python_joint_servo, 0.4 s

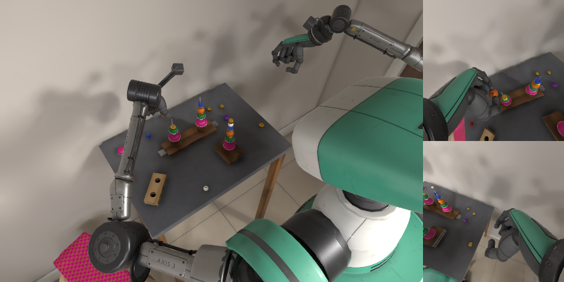R joints 92 79 -65 109 -85 69 -140, 515 -275 208, -13 41 -90, 99 0 -14, 17, tips 17 24 106, 17 69 108, 7 44 74, -10 40 66, -21 39 60. L joints 83 41 -54 95 64 -82 54, 605 119 178, -11 -31 -95, -99 -2 12, 8, tips 18 -29 107, 18 -62 108, 7 -43 68, -10 -41 61, -21 -40 55. Torso joints 191. Base. Camera 39 348 841, 48 -34 -81, -59 -81 -1
right.servo_j([1.599, 1.376, -1.131, 1.907, -1.476, 1.208, -2.439])
right.gripper.move(0.017)
right.move_thumb(0.017, 0.024, 0.106)
right.move_index(0.017, 0.069, 0.108)
right.move_middle(0.007, 0.044, 0.074)
right.move_ring(-0.010, 0.040, 0.066)
right.move_little(-0.021, 0.039, 0.060)
left.servo_j([1.440, 0.712, -0.950, 1.659, 1.125, -1.429, 0.934])
left.gripper.move(0.008)
left.move_thumb(0.018, -0.029, 0.107)
left.move_index(0.018, -0.062, 0.108)
left.move_middle(0.007, -0.043, 0.068)
left.move_ring(-0.010, -0.041, 0.061)
left.move_little(-0.021, -0.040, 0.055)
torso.move(0.191)
base.move(0.000, 0.000, 0.000)

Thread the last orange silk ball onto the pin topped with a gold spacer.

right.move_index(0.016, 0.070, 0.107)
left.servo_j([1.466, 0.662, -0.954, 1.643, 1.121, -1.451, 0.943])
left.gripper.move(0.005)
left.move_thumb(0.017, -0.030, 0.106)
left.move_index(0.018, -0.058, 0.107)
left.move_middle(0.006, -0.043, 0.068)
